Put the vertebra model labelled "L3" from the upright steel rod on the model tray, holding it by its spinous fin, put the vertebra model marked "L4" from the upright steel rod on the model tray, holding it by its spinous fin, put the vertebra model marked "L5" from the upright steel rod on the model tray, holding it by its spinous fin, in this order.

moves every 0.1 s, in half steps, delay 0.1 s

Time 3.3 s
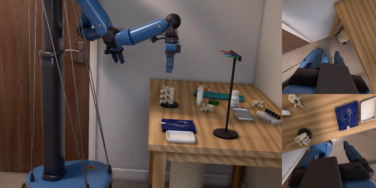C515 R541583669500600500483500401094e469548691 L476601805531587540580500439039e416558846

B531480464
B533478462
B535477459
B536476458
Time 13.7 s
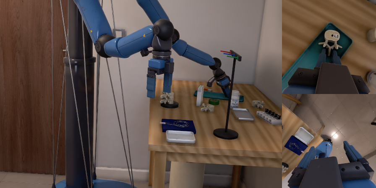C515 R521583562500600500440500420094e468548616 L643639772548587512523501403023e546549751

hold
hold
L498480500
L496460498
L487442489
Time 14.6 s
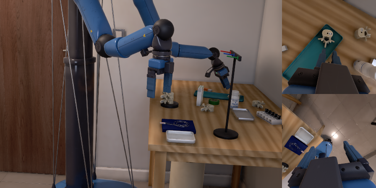C515 R521583562500600500440500420094e468548616 L634621763548587512524500403023e527560745

L436466422
L434470424498498502500
L432474426498498504500
L430476428
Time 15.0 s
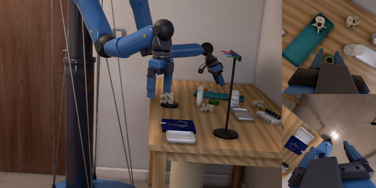C515 R521583562500600500440500420094e468548616 L620614746546588512526500403040e513564741

L428476430500498502500
L426476430500496502500
L422478432500496502500
L419482435
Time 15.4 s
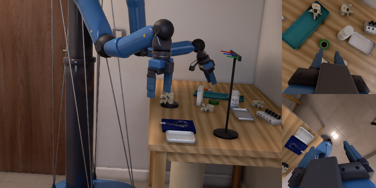C515 R521583562500600500440500420094e468548616 L603608731545588513528500404040e499566740

L417486437500498502500
L415488441500496502500
L413488445500496502500
L409492449500496502500
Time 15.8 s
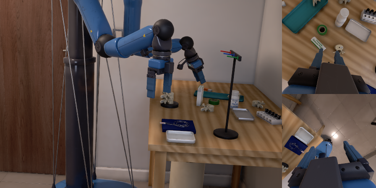C515 R521583562500600500440500420094e468548616 L584605718544589515531501405040e488566744

L406496455500494500500
L402498461500494500500
L400502468500496500500
L399506476502496500500
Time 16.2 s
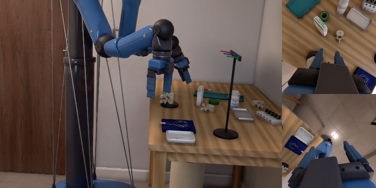C515 R521583562500600500440500420094e468548616 L563604709544588517535501406040e481564755

L399510484502494500500
L398516496500494498500
L400520505500494496500
L409522513498494498500
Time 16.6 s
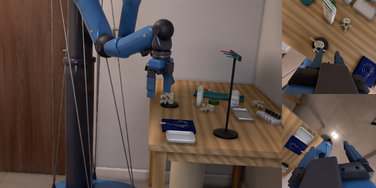C515 R521583562500600500440500420094e468548616 L540607708545587520539501408040e482560770

L423522520498494498500
L443518519
L465512514500498500500
L484508505
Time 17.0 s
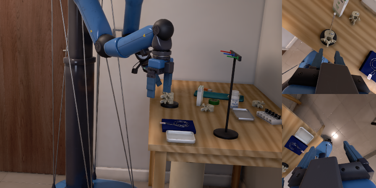C515 R521583562500600500440500420094e468548616 L528610712546586521542500409040e489558779

L494504502
hold
hold
hold
hold
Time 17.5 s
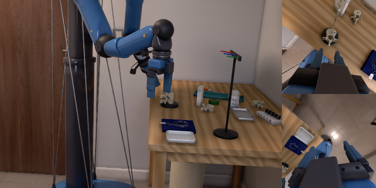C515 R521583562500600500440500420094e468548616 L527610712546587521542500409040e490557779

hold
L508516500500498500490
L518536505500496500500
L528552510
L531562514500498500500
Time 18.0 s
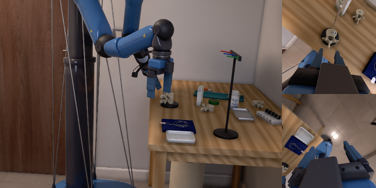C515 R521583562500600500440500420094e468548616 L531618713545587522544500410030e486558778

L527556514
L522540509
L514524507
L506512504
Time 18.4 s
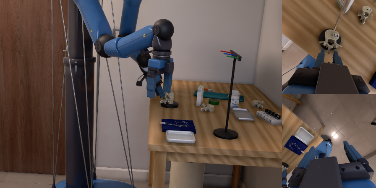C515 R521583562500600500440500420094e468548616 L536627715545587522544500410030e482558775

L502504502
hold
hold
L500500500500500500470
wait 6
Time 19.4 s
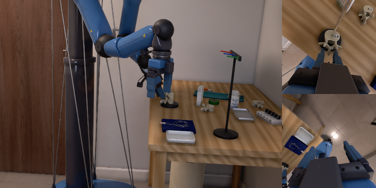C515 R521583562500600500440500420094e468548616 L536628716545587522544500410030e481558775

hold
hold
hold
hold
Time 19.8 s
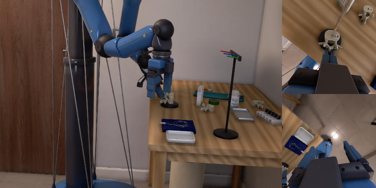C515 R521583562500600500440500420094e468548616 L536628716545587522544500410006e481558775

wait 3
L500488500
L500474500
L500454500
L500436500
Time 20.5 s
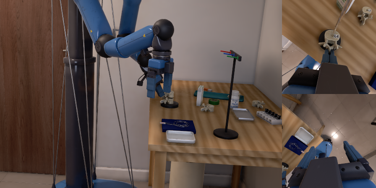C515 R521583562500600500440500420094e468548616 L536624716545587522544500410007e481558776

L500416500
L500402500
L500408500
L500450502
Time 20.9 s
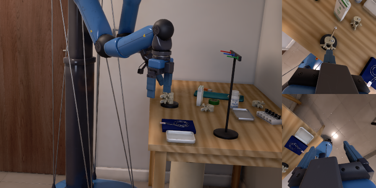C515 R521583562500600500440500420094e468548616 L536605716545587522544500410000e481557777

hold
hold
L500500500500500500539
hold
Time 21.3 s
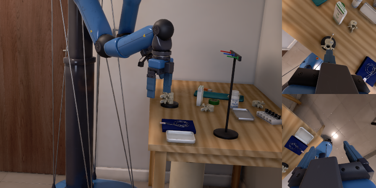C515 R521583562500600500440500420094e468548616 L536601716545587522544500410000e481557777

hold
hold
hold
hold
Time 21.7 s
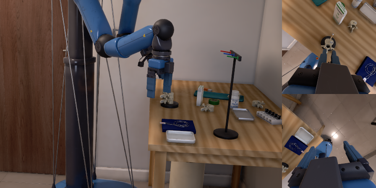C515 R521583562500600500440500420094e468548616 L536601716545587522544500410032e481557777

hold
hold
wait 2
L494514500500502500491
L486534497500504500500
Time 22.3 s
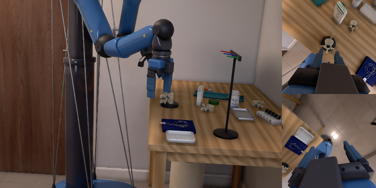C515 R521583562500600500440500420094e468548616 L535602716545587522544500410039e481557778

L478556495500508500500
L476574495500510500500
L490580501
L508576508498504500500
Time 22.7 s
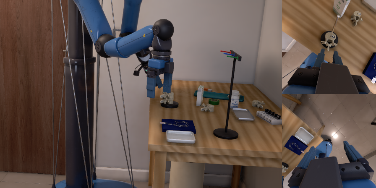C515 R521583562500600500440500420094e468548616 L532618715546586520539500408030e484556780

L516558509
L516538507
L512520505
L506510502
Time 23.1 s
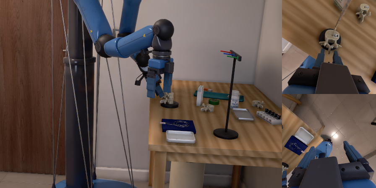C515 R521583562500600500440500420094e468548616 L535627717547586519538500407030e481557778

L502504500
hold
hold
L500500500500500500470
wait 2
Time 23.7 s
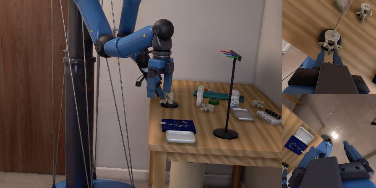C515 R521583562500600500440500420094e468548616 L535628717547586519538500407030e481557778

hold
hold
hold
hold
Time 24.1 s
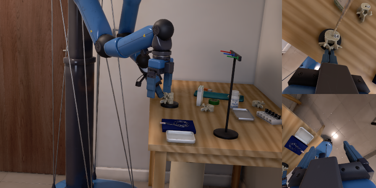C515 R521583562500600500440500420094e468548616 L535628717547586519538500407006e481557778

hold
L500488502
L500474502
L500456500
L500438500
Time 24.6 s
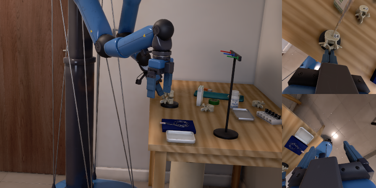C515 R521583562500600500440500420094e468548616 L535622717547587518538499407006e480556779

L500416500
L500402500
L500396500502500500500
L504396502
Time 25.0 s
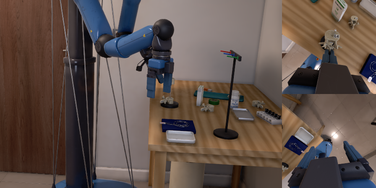C515 R521583562500600500440500420094e468548616 L535602717546587518537500407006e479555781

L520404505502502504500
L537422512504502508500
L557454519505504510500
L569484524505506514500
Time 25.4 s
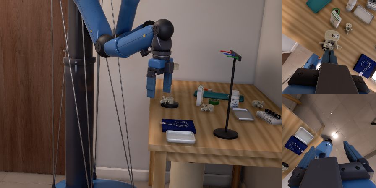C515 R521583562500600500440500420094e468548616 L543585719541589519535504406006e474559769

L578500530503506514500
L588512539499506512500
L592520545495506510500
L591526551496506506500
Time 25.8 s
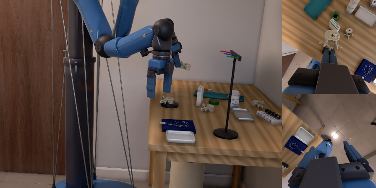C515 R521583562500600500440500420094e468548616 L561588727532593516530506405006e476563750

L589532555496506504500
L585536557496504500500
L583538559496502498500
L581538561498502496500
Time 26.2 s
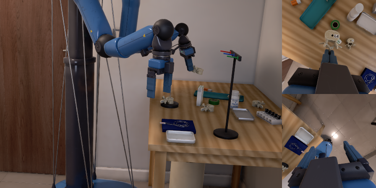C515 R521583562500600500440500420094e468548616 L580595740531594512527503404006e486565742

L579540562498504494500
L577542564498502492500
L574540566500502492500
L574540568501502490500
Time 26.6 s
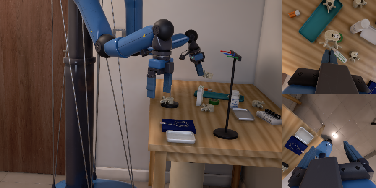C515 R521583562500600500440500420094e468548616 L597604754535593510525501403006e498566741

L574542570501500488500
L572542572503500488500
L568538570503500488500
L561534565505500488500
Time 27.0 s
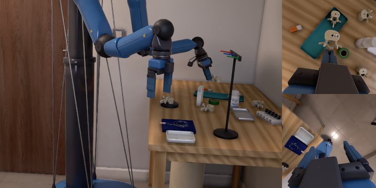C515 R521583562500600500440500420094e468548616 L613614769542590510524500403006e510564745

L549528553505500488500
L534520536503500490500
L521512521
hold
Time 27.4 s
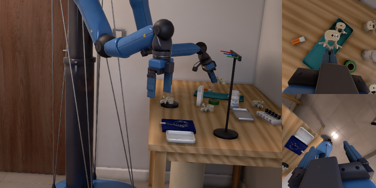C515 R521583562500600500440500420094e468548616 L621618778548587512524500403006e516563748

L502500502
hold
hold
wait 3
L498516500500500498500
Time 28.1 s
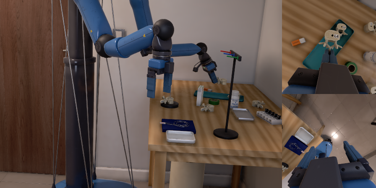C515 R521583562500600500440500420094e468548616 L621619779548587512524500403006e517563748

L498538498
L500558498
L500568500
L498562500
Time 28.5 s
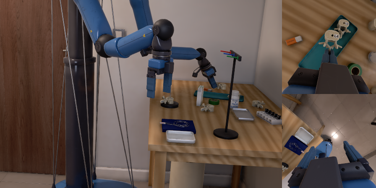C515 R521583562500600500440500420094e468548616 L621631778548587512524500403006e518562748

L500546500
L500528500
L498516500500500500517
hold
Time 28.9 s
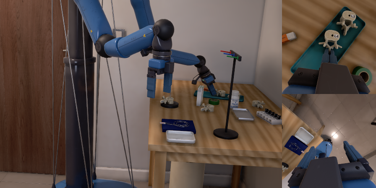C515 R521583562500600500440500420094e468548616 L621638778548587512524500403006e520562749

L500500500
hold
hold
hold
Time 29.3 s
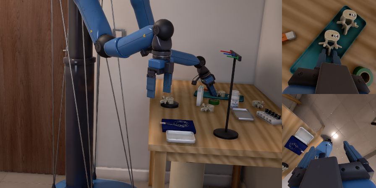C515 R521583562500600500440500420094e468548616 L621638778548587512524500403023e520562749

hold
hold
L496480500
L494458498
L489438487
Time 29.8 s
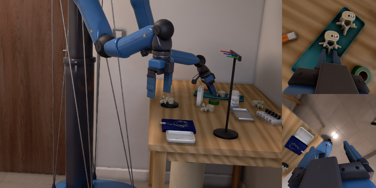C515 R521583562500600500440500420094e468548616 L620634778548587512524500403023e518562748

L481426473500500500517
L469428450498500502500
L460438428
L454448417498500502500
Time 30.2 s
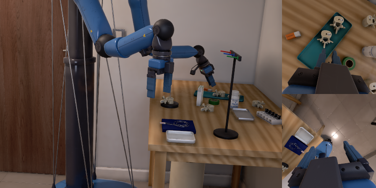C515 R521583562500600500440500420094e468548616 L614619768548587511524499403034e508565744

L451454415498498504500
L449458413498498504500
L445462415498500504500
L440466417498500504500
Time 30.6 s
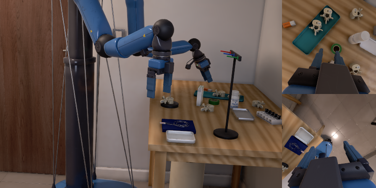C515 R521583562500600500440500420094e468548616 L602609749546588511525499403040e496566741

L438470417498498504500
L434474416498498504500
L430478418500498504500
L426482422500498504500
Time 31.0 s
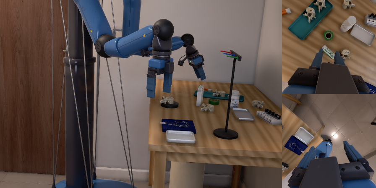C515 R521583562500600500440500420094e468548616 L588602731543589511527499404040e486565743

L424488426500498504500
L418494429500498504500
L414500433502496504500
L409508443502496502500
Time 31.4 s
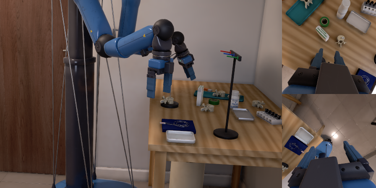C515 R521583562500600500440500420094e468548616 L570601715541590513529501404040e481564750

L405516451502496500500
L402526465502496500500
L401534477502494498500
L402542493502494496500
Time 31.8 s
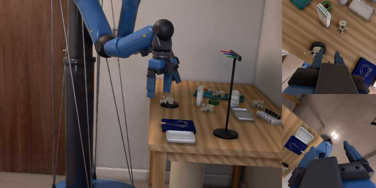C515 R521583562500600500440500420094e468548616 L549605707542589517533502406040e480562763

L405548507500494494500
L417548519500496494500
L430544526500496496500
L451534525498496496500
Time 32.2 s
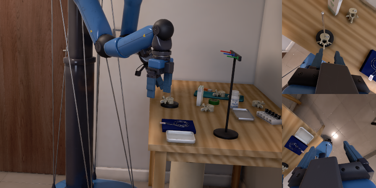C515 R521583562500600500440500420094e468548616 L530615710546587519537501407040e487558777

L469522518
L483512509
L494504502500500500500
hold
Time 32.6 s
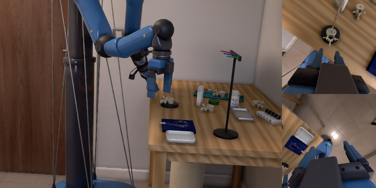C515 R521583562500600500440500420094e468548616 L526618713547586519538500407040e490557781

hold
hold
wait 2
L510516501500496500490
L520534501500492500500
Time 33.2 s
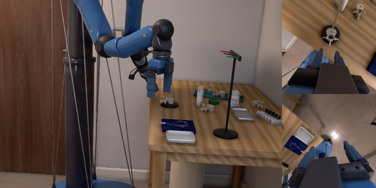C515 R521583562500600500440500420094e468548616 L527620713546586520539500408040e490557780

L530552506500492502500
L536562510500492502500
L529554512
L521540511
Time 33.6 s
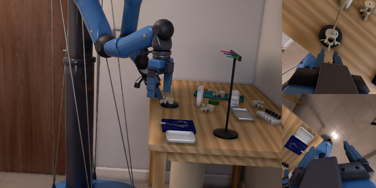C515 R521583562500600500440500420094e468548616 L534632715544587522544501410030e483559774

L514526509
L506512504
L502504500
hold
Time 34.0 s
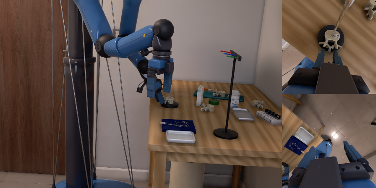C515 R521583562500600500440500420094e468548616 L536635716544587522544501410030e482559773

hold
L500500500500500500470
hold
hold
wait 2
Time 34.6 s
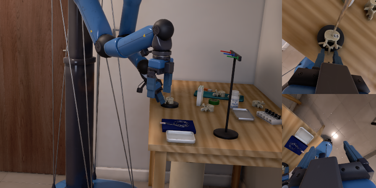C515 R521583562500600500440500420094e468548616 L536636716544587522544500410020e482559773

hold
hold
hold
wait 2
L500488500
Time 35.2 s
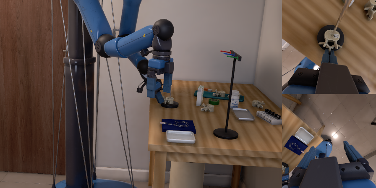C515 R521583562500600500440500420094e468548616 L536636716544587522544500410006e482559773

L500474500
L500456500
L500440500
L500420500
